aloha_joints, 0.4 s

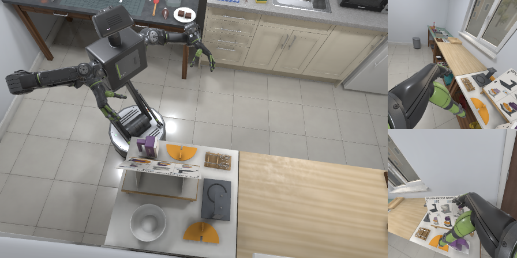R joints 20 117 27 144 -94 69 -39, 365 -243 1294, 66 49 -57, 59 -81 -1, 96, tips 15 -12 123, 21 106 124, 4 106 125, -13 107 122, -28 104 102. L joints 35 60 11 134 70 -91 89, 422 269 1218, 41 -66 -63, -86 -51 -2, 96, tips 15 12 123, 21 -106 124, 4 -106 125, -13 -107 122, -28 -104 102. Torso joints 452. Base. Camera 978 -512 2295, -26 38 -89, 73 68 8
[0.616, 1.040, 0.191, 2.342, 1.218, -1.590, 1.558, 1.00, 0.015, 0.012, 0.123, 0.021, -0.106, 0.124, 0.004, -0.106, 0.125, -0.013, -0.107, 0.122, -0.028, -0.104, 0.102, 0.354, 2.036, 0.479, 2.510, -1.648, 1.207, -0.678, 1.00, 0.015, -0.012, 0.123, 0.021, 0.106, 0.124, 0.004, 0.106, 0.125, -0.013, 0.107, 0.122, -0.028, 0.104, 0.102, 0.452, 0.000, 0.000, 0.000]

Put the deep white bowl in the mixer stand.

[0.617, 1.040, 0.190, 2.341, 1.217, -1.590, 1.558, 1.00, 0.015, 0.012, 0.123, 0.021, -0.106, 0.124, 0.004, -0.106, 0.125, -0.013, -0.107, 0.122, -0.028, -0.104, 0.102, 0.353, 2.036, 0.479, 2.510, -1.649, 1.207, -0.678, 1.00, 0.015, -0.012, 0.123, 0.021, 0.106, 0.124, 0.004, 0.106, 0.125, -0.013, 0.107, 0.122, -0.028, 0.104, 0.102, 0.452, -0.031, -0.109, 0.184]
